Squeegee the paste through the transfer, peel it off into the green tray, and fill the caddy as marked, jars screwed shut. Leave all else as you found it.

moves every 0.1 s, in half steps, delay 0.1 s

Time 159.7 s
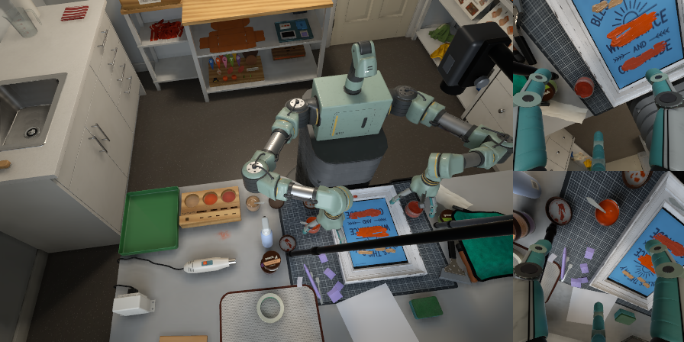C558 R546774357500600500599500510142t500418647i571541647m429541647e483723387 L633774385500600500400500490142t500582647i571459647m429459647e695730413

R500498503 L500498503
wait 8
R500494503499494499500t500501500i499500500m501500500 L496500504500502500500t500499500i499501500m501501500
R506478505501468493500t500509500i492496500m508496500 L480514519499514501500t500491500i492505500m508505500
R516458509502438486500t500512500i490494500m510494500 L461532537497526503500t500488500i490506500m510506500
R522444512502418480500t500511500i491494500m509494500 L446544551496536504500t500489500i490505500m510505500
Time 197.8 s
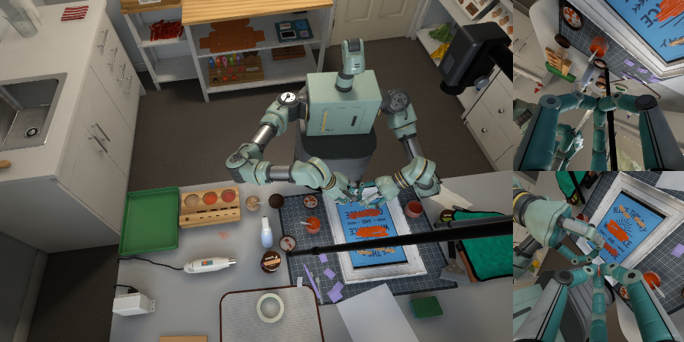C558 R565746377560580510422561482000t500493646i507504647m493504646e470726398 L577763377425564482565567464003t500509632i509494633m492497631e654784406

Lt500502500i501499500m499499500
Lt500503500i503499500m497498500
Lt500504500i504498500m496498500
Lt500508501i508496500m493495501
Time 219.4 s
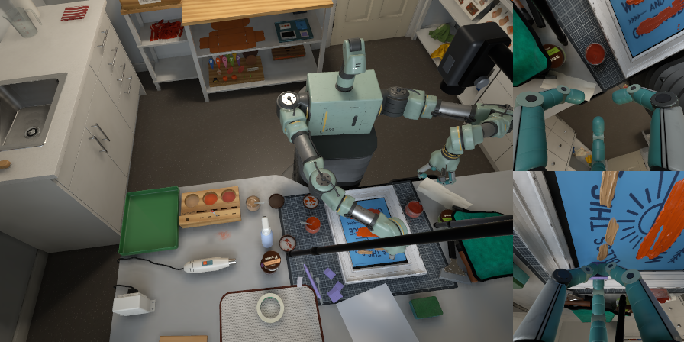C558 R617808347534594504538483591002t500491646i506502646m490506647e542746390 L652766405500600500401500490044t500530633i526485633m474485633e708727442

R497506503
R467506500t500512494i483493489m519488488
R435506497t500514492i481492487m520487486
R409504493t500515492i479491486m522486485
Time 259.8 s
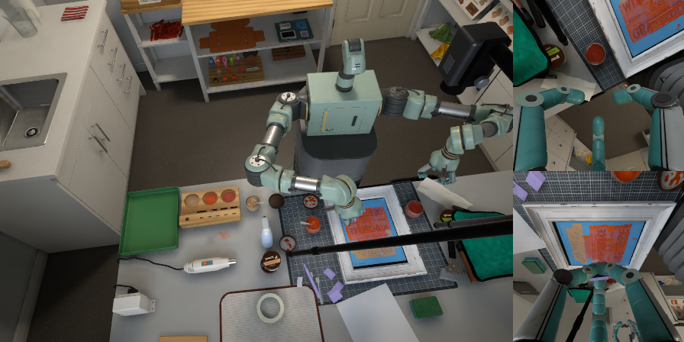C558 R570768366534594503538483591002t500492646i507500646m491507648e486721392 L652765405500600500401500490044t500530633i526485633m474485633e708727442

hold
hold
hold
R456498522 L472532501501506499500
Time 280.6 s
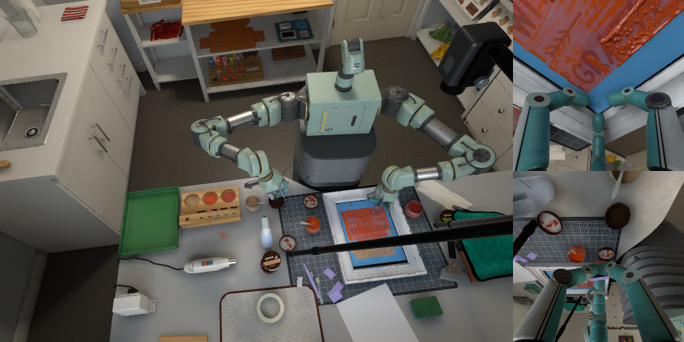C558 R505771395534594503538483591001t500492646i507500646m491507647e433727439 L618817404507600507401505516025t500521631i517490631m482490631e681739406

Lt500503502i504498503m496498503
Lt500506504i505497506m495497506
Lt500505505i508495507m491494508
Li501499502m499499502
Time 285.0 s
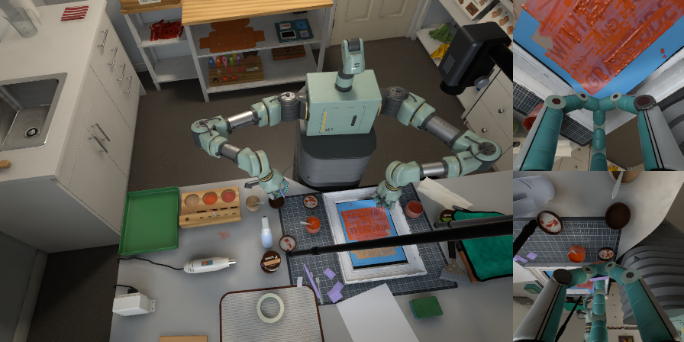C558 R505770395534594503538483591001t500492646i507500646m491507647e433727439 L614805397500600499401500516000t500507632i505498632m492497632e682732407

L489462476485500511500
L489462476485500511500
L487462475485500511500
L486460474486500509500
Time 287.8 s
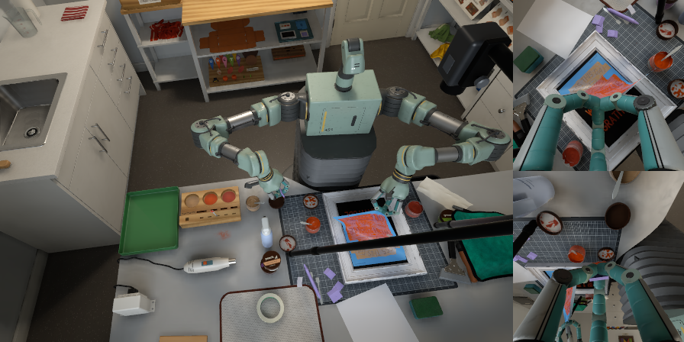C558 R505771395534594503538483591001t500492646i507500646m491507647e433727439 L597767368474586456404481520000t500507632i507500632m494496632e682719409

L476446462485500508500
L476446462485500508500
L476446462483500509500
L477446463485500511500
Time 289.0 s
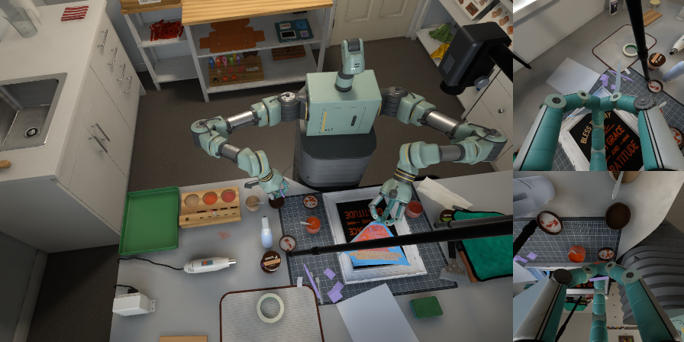C558 R505771395534594503538483591001t500492646i507500646m491507647e433727439 L584738346461566436408472527000t500507632i507500632m494496632e673713404

L491430486490500505500
L492426490492500506500
L499426499493500505500
L506428505493498505500
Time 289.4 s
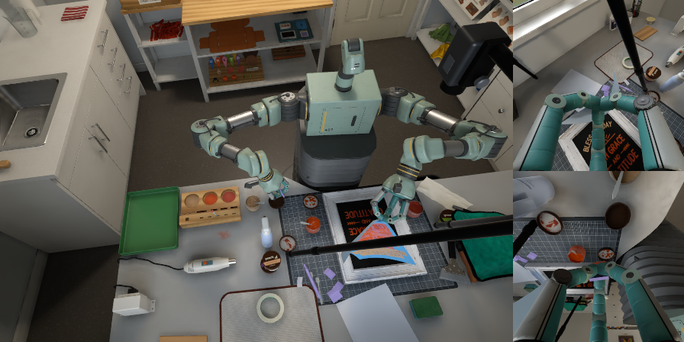C558 R505771395534594503538483591001t500492646i507500646m491507647e433727439 L582725343459561432409470529000t500507632i507500632m494496632e671709404

L513434515494494503500
L522440523497484503500
L533446535503466503500
L542452546507448504500
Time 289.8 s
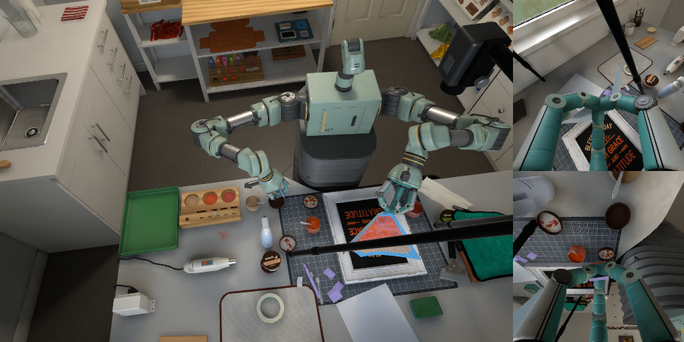C558 R505771395534594504538483591001t500492646i507500646m491507647e433727439 L584714346462559428408469524000t500507632i507500632m494496632e671702406

L548462557509436505500
L555468564509432505500
L560472568506432505500
L563472568502432504500
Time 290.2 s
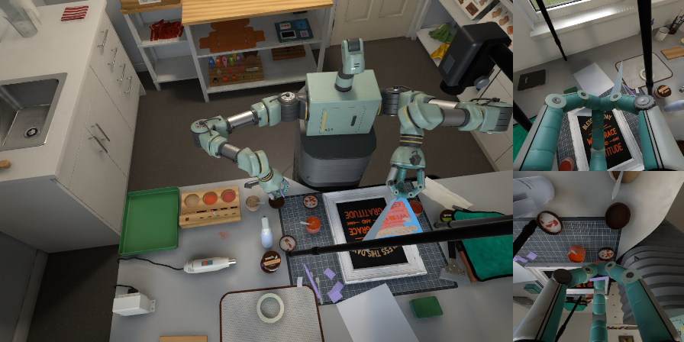C558 R505771395534594503538483591001t500492646i507500646m491507647e433727439 L594707355489562422407466486000t500507632i507500632m494496632e668689412

L563474568499432504500
L561474566494432503500t500487490
L560476565492432503500
L554478560489438503500
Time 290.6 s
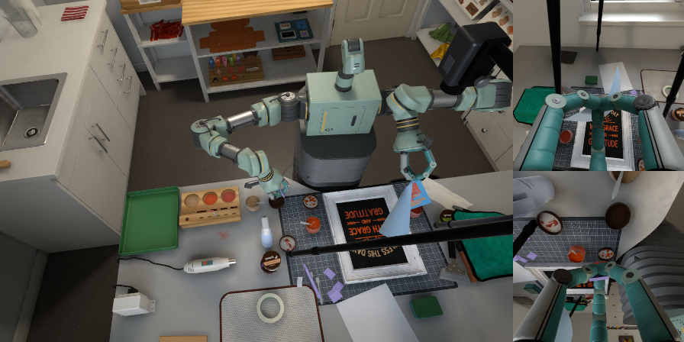C558 R505771395534594504538483591001t500492646i507500646m491507647e433727439 L605703367520560423422462450000t500507632i507500632m494496632e664675422

L539484543492456503500
L524490524494476500500
hold
hold
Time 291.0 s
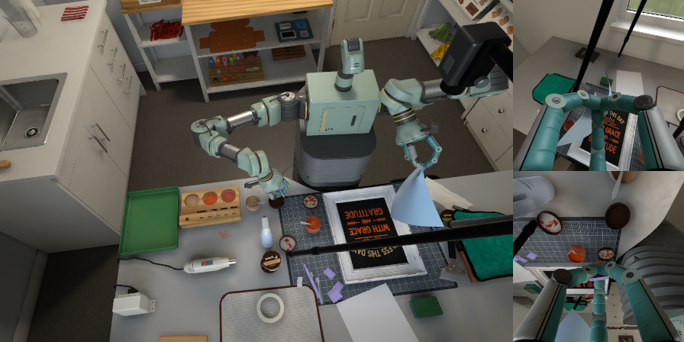C558 R505770395534594503538483591001t500492646i507500646m491507647e433727439 L612700374538557427437458434000t500507632i507500632m495495632e659667429

hold
hold
hold
hold
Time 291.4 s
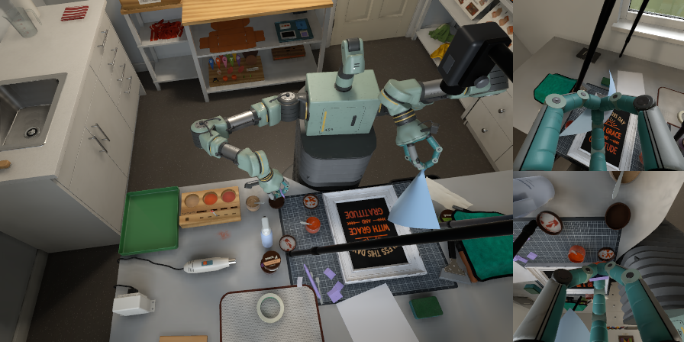C558 R505771395534594504538483591001t500492646i507500646m491507647e433727439 L612701374539557427437459434000t500507632i507500632m495495632e659666429

hold
hold
hold
hold
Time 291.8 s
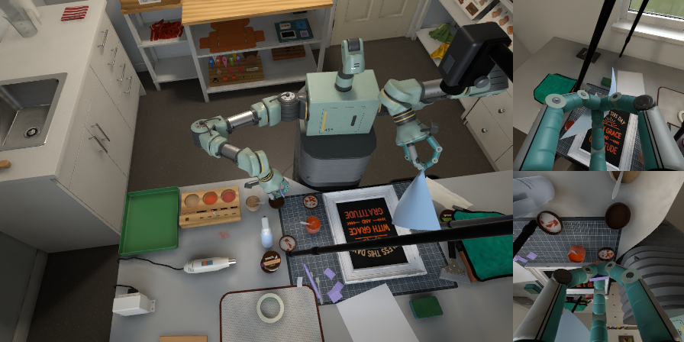C558 R505771395534594503538483591001t500492646i507500646m491507647e433727439 L612700374539557427437459434000t500507632i507500632m495495632e659666429

hold
hold
hold
hold
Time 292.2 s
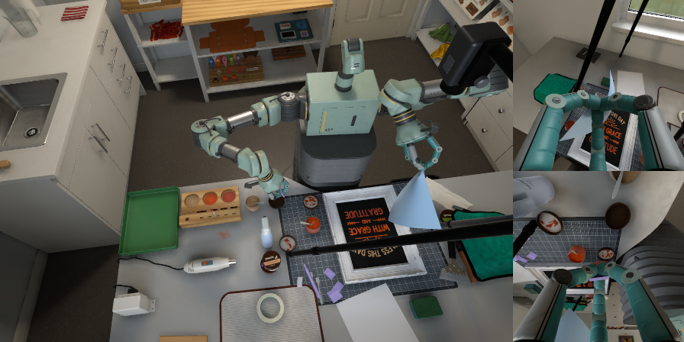C558 R505771395534594503538483591001t500492646i507500646m491507647e433727439 L612700374539557427437459434000t500507632i507500632m495495632e659666429

hold
hold
hold
hold
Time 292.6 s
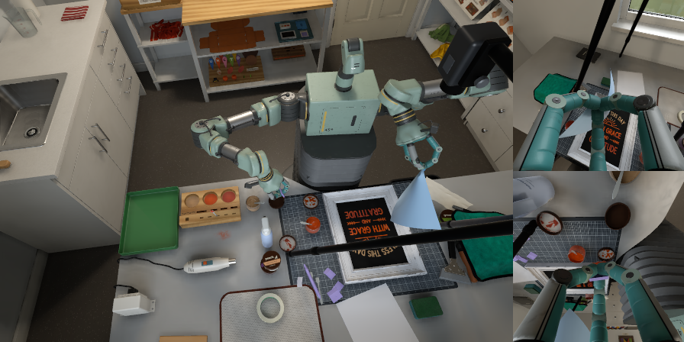C558 R505771395534594503538483591001t500492646i507500646m491507647e433727439 L612700374539557427437459434000t500507632i507500632m495495632e659666429

hold
hold
hold
hold
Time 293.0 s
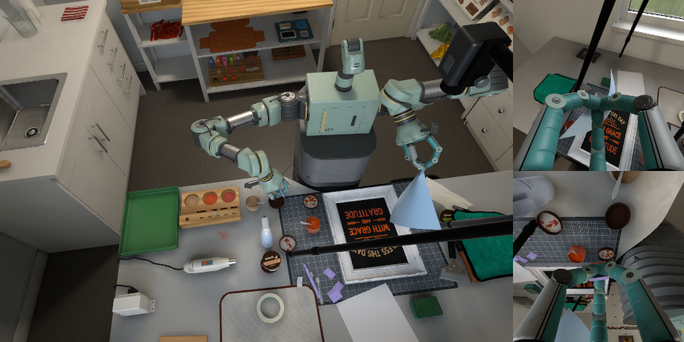C558 R505771395534594503538483591001t500492646i507500646m491507647e433727439 L612700374539557427437459434000t500507632i507500632m495495632e659666429

hold
hold
hold
hold
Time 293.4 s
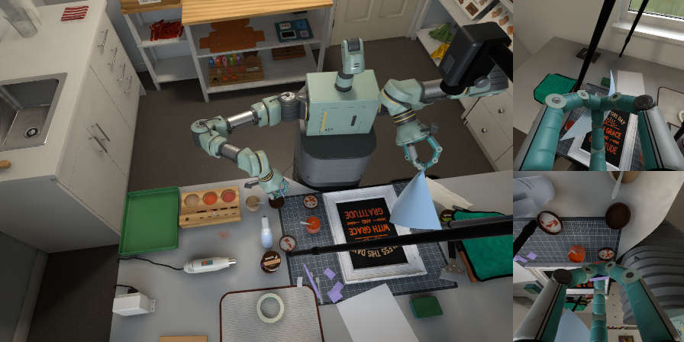C558 R505771395534594503538483591001t500492646i507500646m491507647e433727439 L612700374539557427437459434000t500507632i507500632m495495632e659666429

hold
hold
hold
hold
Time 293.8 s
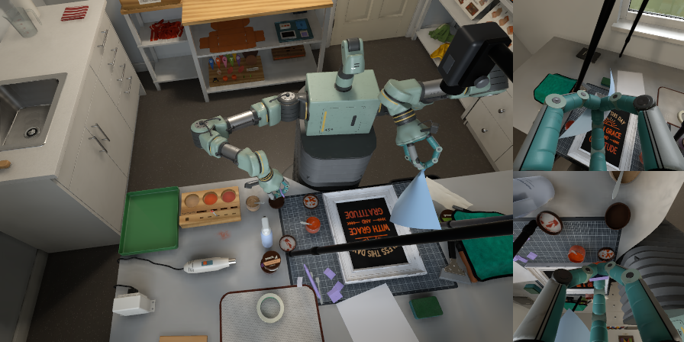C558 R505771395534594503538483591001t500492646i507500646m491507647e433727439 L612700374539557427437459434000t500507632i507500632m495495632e659666429

hold
hold
hold
hold
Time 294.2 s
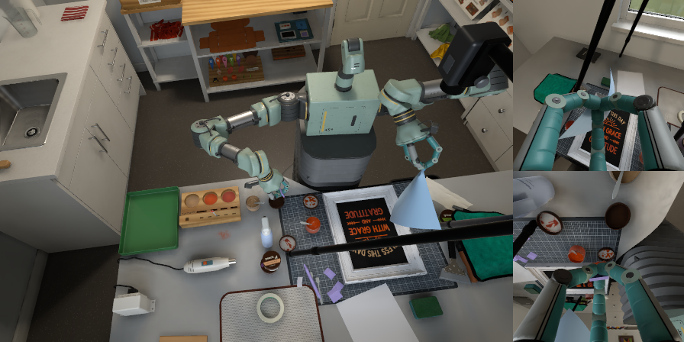C558 R505771395534594503538483591001t500492646i507500646m491507647e433727439 L612700374539557427437459434000t500507632i507500632m495495632e659666429

hold
hold
hold
B499497497
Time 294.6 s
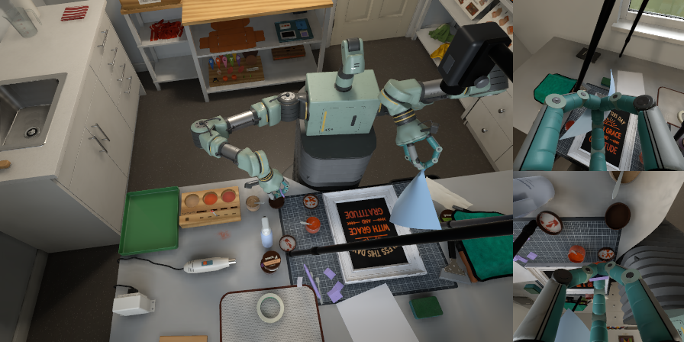C558 R505771395534594503538483591001t500492646i507500646m491507647e433727439 L612700374539557427437459434000t500507632i507500632m495495632e659666429

B494489489
B487477476
B479464463
B474454452
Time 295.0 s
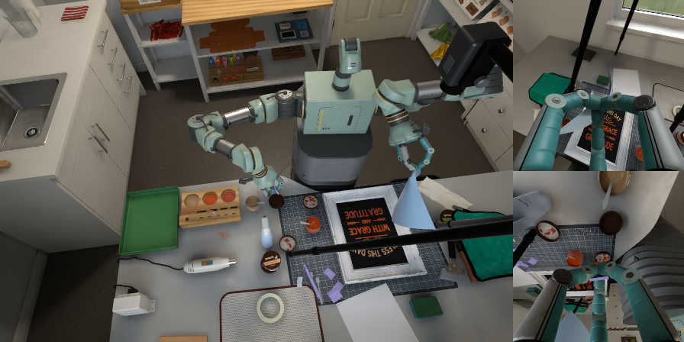C558 R496770400533594502542483589001t500492646i507500646m491507647e427727445 L603701375535557426435458437000t500507632i507500632m495495632e653666428

B470448446
L496496504500500500500 B469446445
B470449447
B474455453
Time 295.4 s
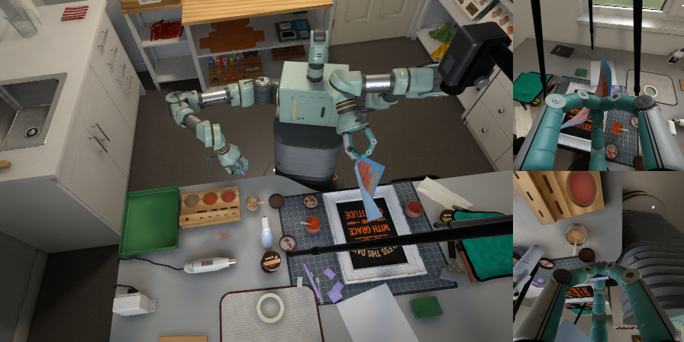C558 R460771427535594497555483582001t500492646i507500646m491507647e402727479 L561700386524557421425459448000t500507632i507500632m495495632e623666429

B480465462
B487476475
B494489488
B502493492
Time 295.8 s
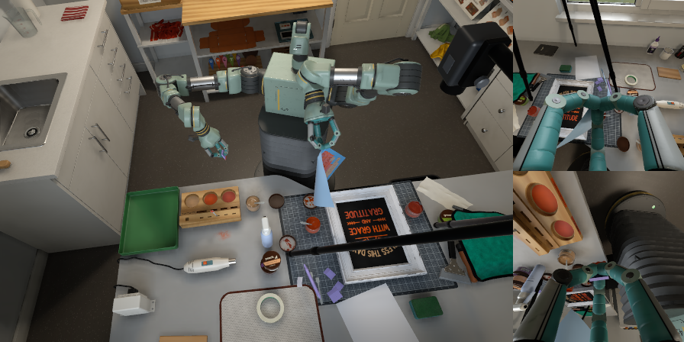C558 R442770445534594493563483576001t500492646i507500646m491507647e387727506 L539700395516557419421459455000t500507632i507500632m495495632e602667432

B510488485
Lm516511485 B516478472
Li482507485 B521468461
B526458451
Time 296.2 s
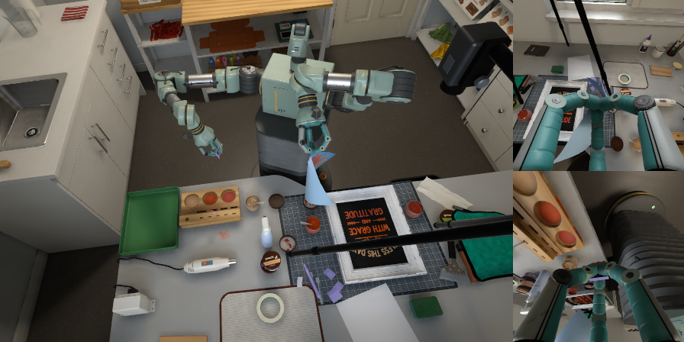C558 R433770447532594492567483572001t500492646i507500646m491507647e381727511 L528701390511557419419458460000t500507632i507500632m495495632e591667427

B530451443
B533446436
B535443432
B536441429
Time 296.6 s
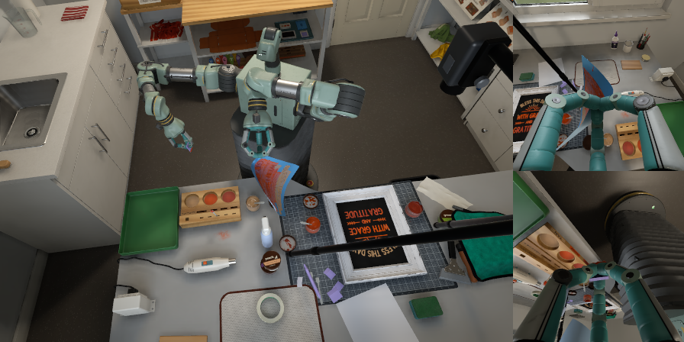C558 R398771460531594486578483560001t500492646i507500646m491507647e360727531 L481701388497557418413459474000t500507632i507500632m495495632e554666414

B536441429
B535442432
L533510476503500503500 B499501501
R531486487
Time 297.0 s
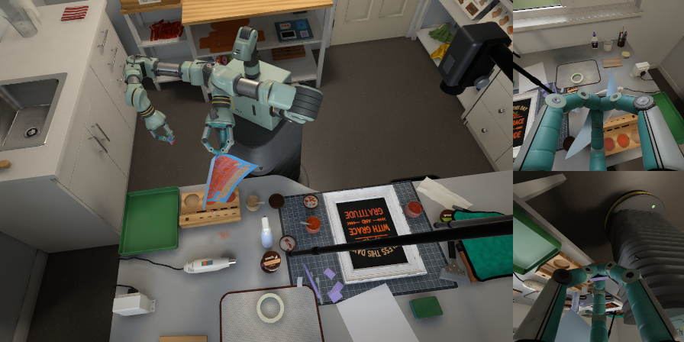C558 R381771469531594483583482554001t500492646i507500646m491507647e348727544 L458700391492557418410460481000t500507632i507500632m495495632e530667409

R496500502
hold
R485506505 L480498507500500497500
hold
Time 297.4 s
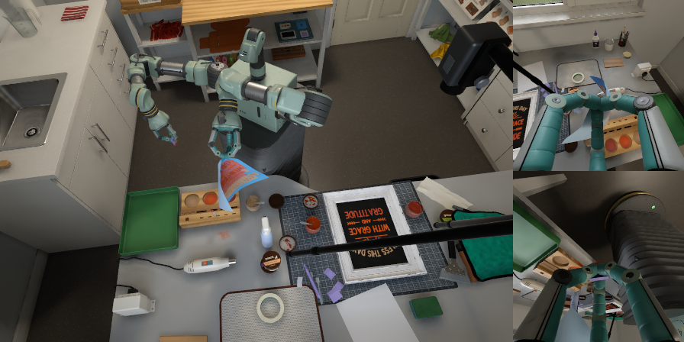C558 R383770468530594483583483554001t500492646i507500646m491507647e349727544 L460701389491557419411459481000t500507632i507500632m495495632e530667408

hold
Rt500510494i486496491
L507498501
Rt500509494i487497492m515489490
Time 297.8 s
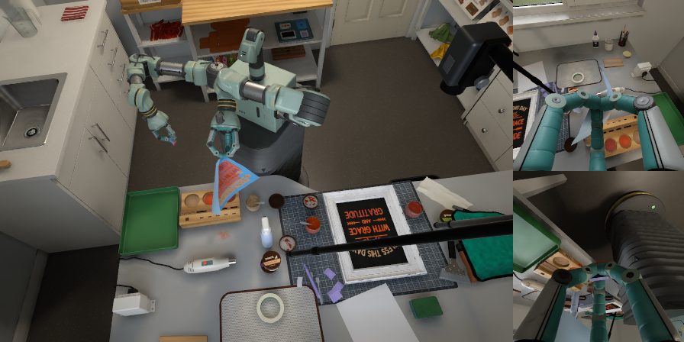C558 R383771468530594483583483553001t500492646i507500645m491507647e348727545 L459701390491557419411459481000t500507632i507500632m495495632e529667408

Li481506485
hold
Rt500508495
Ri488498493
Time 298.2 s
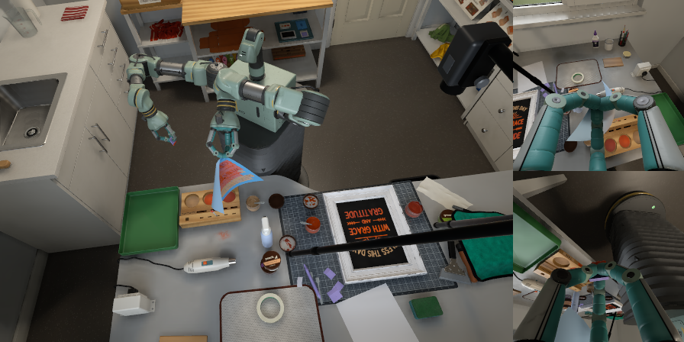C558 R382771468530594483583483553002t500492645i507500645m491507647e348727545 L459701390491557419411459481000t500507632i507500632m495495632e528667408

hold
Rt500508495i488499493
Ri488498493
Rt500509495i487497493
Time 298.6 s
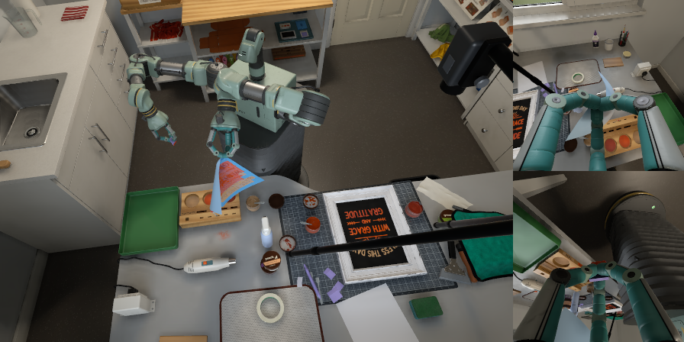C558 R382771468530594483583483553002t500492645i507500645m491507647e348727545 L459701390491557419411459481000t500507632i507500632m495495632e529667408

hold
hold
Rt500510496i486496493
hold
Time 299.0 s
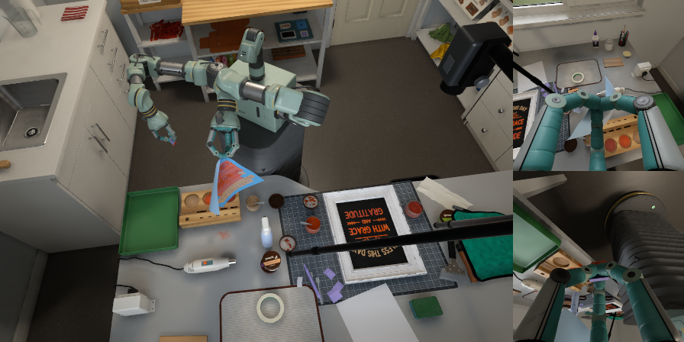C558 R382771468530594483583483553002t500492645i507500645m491507647e348727545 L459701390491557419411459481000t500507632i508500632m495495632e528667408

hold
hold
Rt500511495i485495492
hold
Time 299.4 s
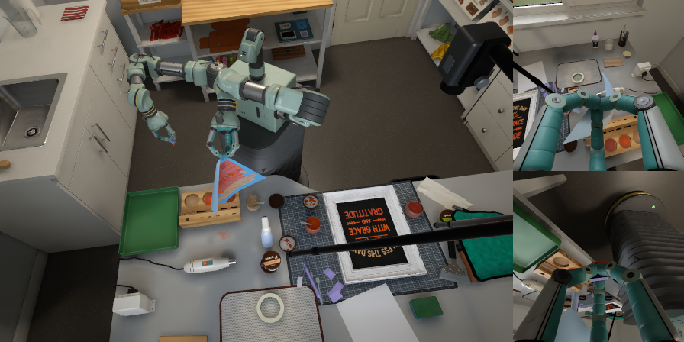C558 R382771468530594483583483553002t500492646i507500645m491507647e348727545 L459701390491557419411459481000t500507632i508500632m495495632e529667408

hold
hold
hold
hold
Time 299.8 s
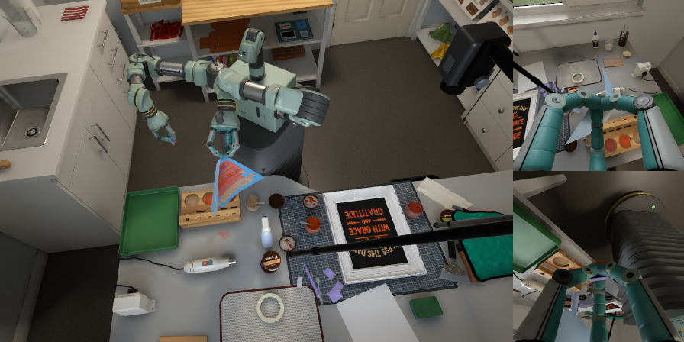C558 R382771468530594483583483553001t500492646i507500646m491507647e348727545 L459701390491557419411459481000t500507632i508500632m495495632e529667408

hold
hold
hold
hold
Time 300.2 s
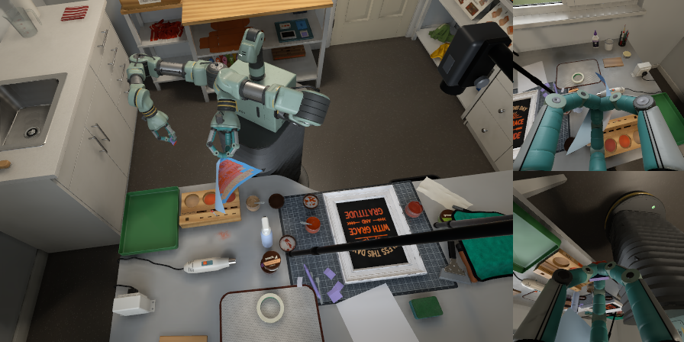C558 R382771468530594483583483553001t500492646i507500646m491507647e348727545 L459701390491557419411459481000t500507632i508500632m495495632e529667408

hold
hold
hold
hold
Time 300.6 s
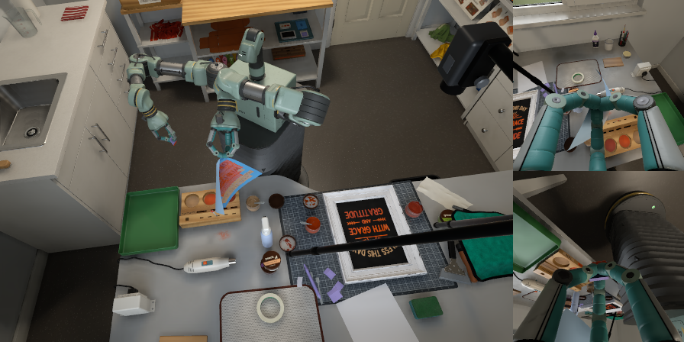C558 R382771468530594483583483553001t500492646i507500646m491507647e348727545 L459701390491557419411459481000t500507632i508500632m495495632e529667408

hold
hold
hold
Lm516512484
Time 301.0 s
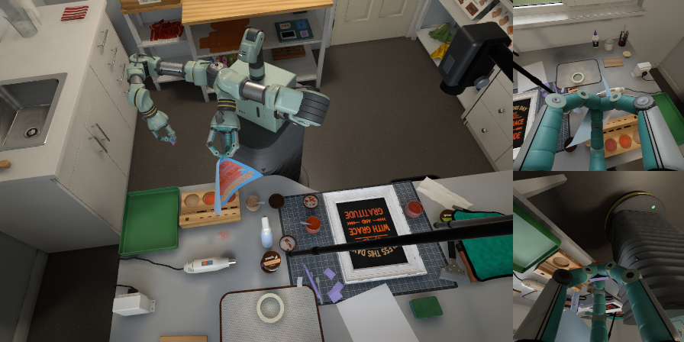C558 R382771468530594483583483553001t500492646i507500646m491507647e348727545 L459701390491557419411459481000t500507632i508500632m495495632e528667408

hold
hold
hold
hold
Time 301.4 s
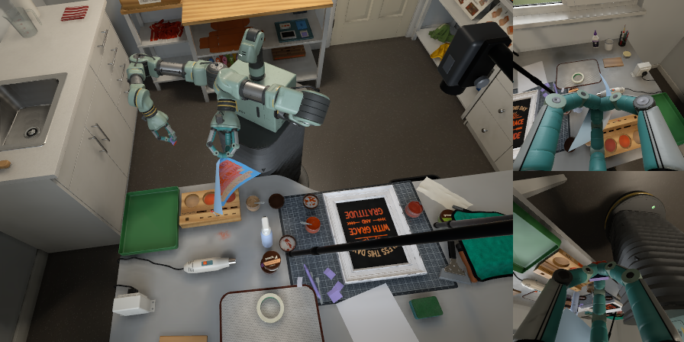C558 R382771468530594483583483553001t500492646i507500646m491507647e348727545 L459701390491557419411459481000t500507632i508500632m495495632e529667408

hold
hold
hold
hold
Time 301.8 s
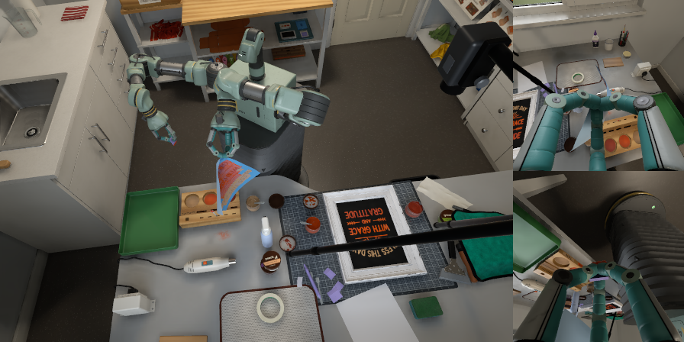C558 R382771468530594483583483553001t500492646i507500646m491507647e348727545 L459701390491557419411459481000t500507632i508500632m496495632e529667408

B500498498
B498489491
B495475481
B492466474
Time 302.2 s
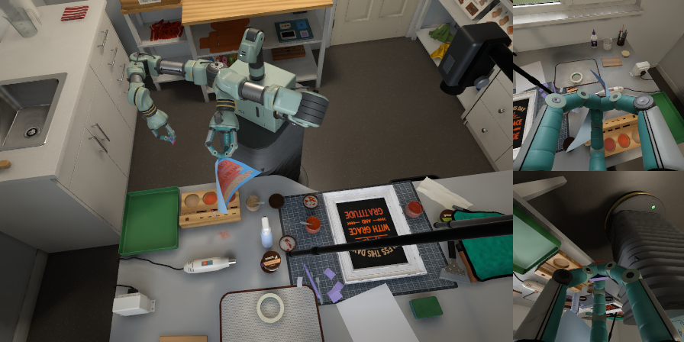C558 R381770471529594484584483552001t500492646i507500646m491507647e347727547 L457702391489558419411459482000t500507632i508500632m496495632e526667409

B493468475
B496479484
B502489489
B513489483
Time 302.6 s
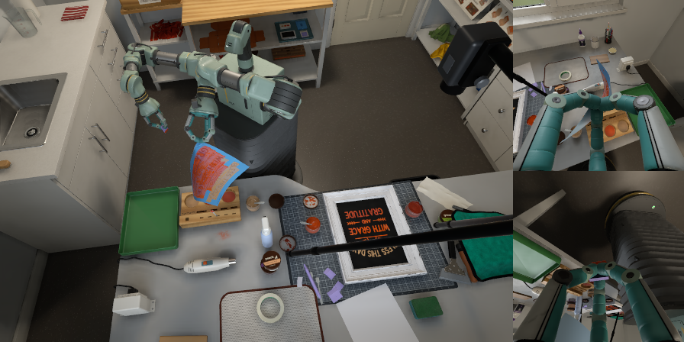C558 R368771489529593480587483547001t500492646i507500646m491507647e342727566 L438700406485557419409460488000t500507632i508500632m496495632e512666416

B526480469
B536470457
B539465451
B537465453
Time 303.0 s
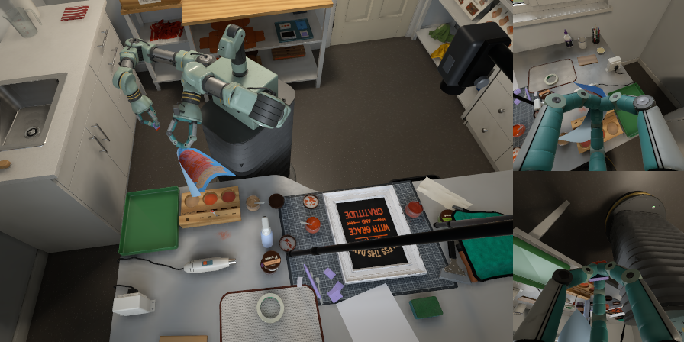C558 R355770493526594479591483539001t500492646i507501646m491507647e334727573 L417701402477558422409459496000t500507632i508500632m496494632e492667411

B530472462
B519483477
hold
hold
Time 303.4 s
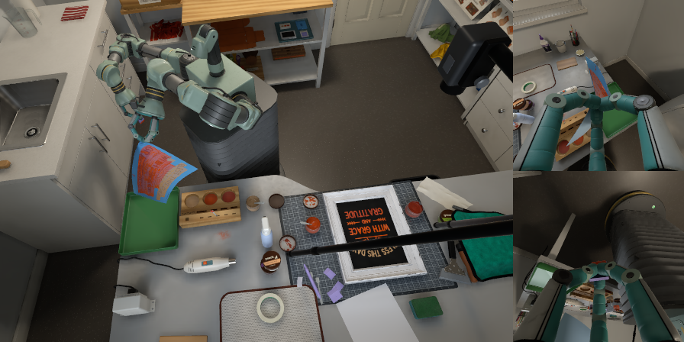C558 R336771505525594476594482530001t500492646i507501646m491507647e325727587 L389701409470557424409460505000t500507632i508501632m496494632e464666408

hold
hold
hold
hold
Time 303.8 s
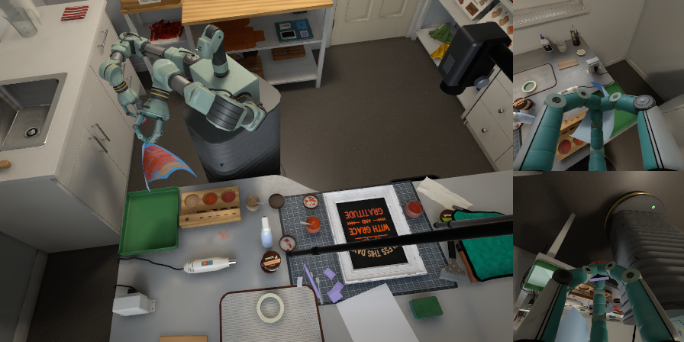C558 R338770504524594476594483530001t500492646i507501646m491507647e325727587 L392701408470557424409459505000t500507632i508501632m496494632e464667408

hold
hold
hold
hold
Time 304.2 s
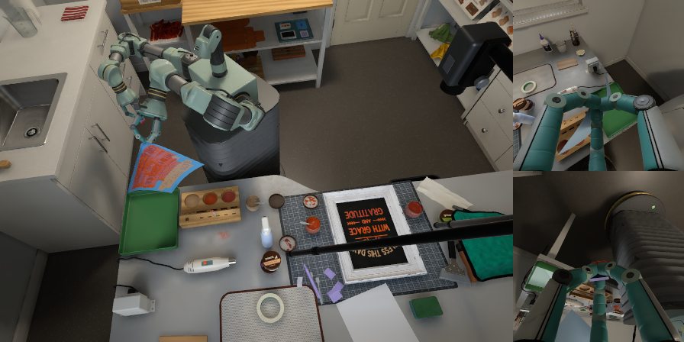C558 R338771504525594476594483530001t500492646i507501646m491507647e325727587 L391701408470557424409459505000t500507632i508501632m496494632e463667408

hold
hold
hold
hold
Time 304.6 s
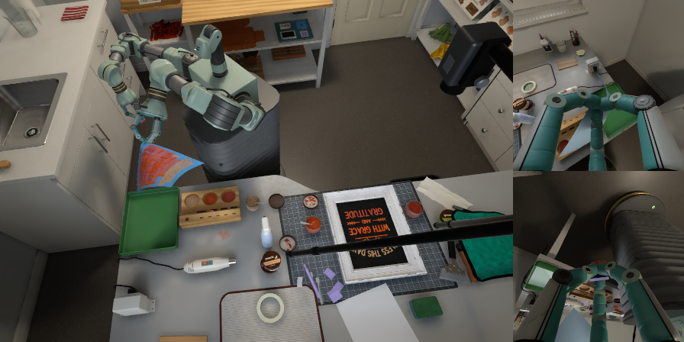C558 R337771504525594476594483530001t500492646i507501646m491507647e325727587 L391701408470557424409459505000t500507632i508501632m496494632e463667408

hold
hold
hold
hold
